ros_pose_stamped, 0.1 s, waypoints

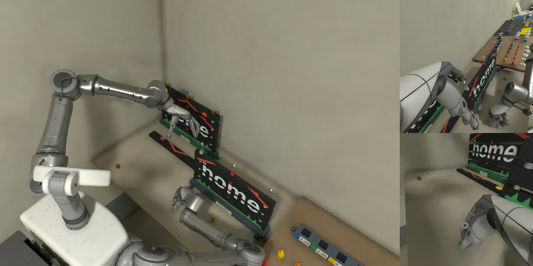R 521 18 8, -25 43 -87, 87 50 0, 15, tips 16 29 122, 18 73 124, 7 47 80, -11 44 71. L 626 40 388, -25 -22 -94, -71 71 3, 104, tips 9 10 133, 25 -108 136, 6 -113 135, -11 -113 131. Base. Camera -131 -519 1270, 62 39 -68, 56 -83 4
right_pose: {position: {x: 0.5212, y: 0.0178, z: 0.0076}, orientation: {x: -0.485, y: -0.836, z: -0.128, w: 0.223}}
right_gripper: {position: 0.0151}
right_thumb: {thumb_x: 0.0161, thumb_y: 0.0286, thumb_z: 0.1220}
right_index: {index_x: 0.0176, index_y: 0.0729, index_z: 0.1235}
right_middle: {middle_x: 0.0071, middle_y: 0.0469, middle_z: 0.0803}
right_ring: {ring_x: -0.0108, ring_y: 0.0435, ring_z: 0.0710}
left_pose: {position: {x: 0.6256, y: 0.0402, z: 0.3885}, orientation: {x: 0.380, y: -0.910, z: 0.053, w: 0.160}}
left_gripper: {position: 0.1037}
left_thumb: {thumb_x: 0.0088, thumb_y: 0.0099, thumb_z: 0.1331}
left_index: {index_x: 0.0245, index_y: -0.1080, index_z: 0.1362}
left_middle: {middle_x: 0.0064, middle_y: -0.1130, middle_z: 0.1352}
left_ring: {ring_x: -0.0112, ring_y: -0.1134, ring_z: 0.1315}
base: {forward: 0.0000, left: 0.0000, turn_left: 0.000}

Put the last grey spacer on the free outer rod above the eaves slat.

right_pose: {position: {x: 0.5198, y: 0.0203, z: 0.0030}, orientation: {x: -0.485, y: -0.836, z: -0.129, w: 0.223}}
right_gripper: {position: 0.0077}
right_thumb: {thumb_x: 0.0171, thumb_y: 0.0336, thumb_z: 0.1220}
right_index: {index_x: 0.0186, index_y: 0.0679, index_z: 0.1235}
right_middle: {middle_x: 0.0071, middle_y: 0.0470, middle_z: 0.0805}
right_ring: {ring_x: -0.0108, ring_y: 0.0435, ring_z: 0.0711}
left_pose: {position: {x: 0.5639, y: 0.0766, z: 0.4137}, orientation: {x: 0.480, y: -0.869, z: 0.050, w: 0.107}}
left_thumb: {thumb_x: 0.0086, thumb_y: 0.0100, thumb_z: 0.1338}
left_index: {index_x: 0.0245, index_y: -0.1128, index_z: 0.1343}
left_middle: {middle_x: 0.0062, middle_y: -0.1123, middle_z: 0.1349}
left_ring: {ring_x: -0.0118, ring_y: -0.1132, ring_z: 0.1311}
base: {forward: 0.0000, left: -0.0002, turn_left: 0.000}
